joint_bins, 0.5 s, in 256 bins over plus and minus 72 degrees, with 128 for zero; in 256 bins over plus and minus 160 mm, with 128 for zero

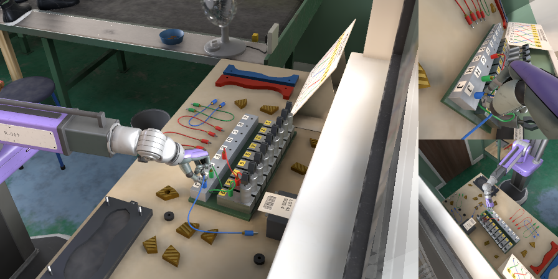R joints -10 88 100 35 -58 -93, 705 201 79, 43 -5 -90, 13 99 1, 0, tips 14 44 121, 16 63 122, 6 36 78, -8 29 66, -17 31 59. Torso joints 590. Base. Camera 1142 -647 962, -34 71 -61, 92 40 -4

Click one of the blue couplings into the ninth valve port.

127 130 127 127 127 130 0 127 124 129 127 131 128 128 127 130 128 128 130 128 128 129 128 128 128 128
